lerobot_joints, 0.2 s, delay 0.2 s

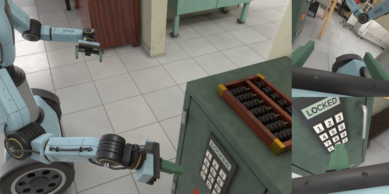R joints 8 33 38 83 39 -47 162, 474 -688 641, 83 -36 -44, -40 -92 -1, 0. L joints 19 26 -25 73 118 -88 99, 382 115 566, -21 -97 -7, -94 18 29, 110. Torso joints 19. Camera 232 -1024 1283, 28 69 -66, 93 -38 0
{"right_j1.pos": 7.6, "right_j2.pos": 32.7, "right_j3.pos": 37.5, "right_j4.pos": 82.9, "right_j5.pos": 38.8, "right_j6.pos": -46.9, "right_j7.pos": 162.3, "right_grip.pos": 0, "left_j1.pos": 18.7, "left_j2.pos": 26.4, "left_j3.pos": -24.9, "left_j4.pos": 73.1, "left_j5.pos": 117.7, "left_j6.pos": -88.2, "left_j7.pos": 98.9, "left_grip.pos": 100, "t1.pos": 18.8}

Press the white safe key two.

{"right_j1.pos": 24.3, "right_j2.pos": 28.1, "right_j3.pos": 38.7, "right_j4.pos": 73.3, "right_j5.pos": 20.9, "right_j6.pos": -51.1, "right_j7.pos": 162.2, "right_grip.pos": 0, "left_j1.pos": 18.6, "left_j2.pos": 26.5, "left_j3.pos": -24.9, "left_j4.pos": 73.2, "left_j5.pos": 117.7, "left_j6.pos": -88.2, "left_j7.pos": 98.9, "left_grip.pos": 100, "t1.pos": 18.4}
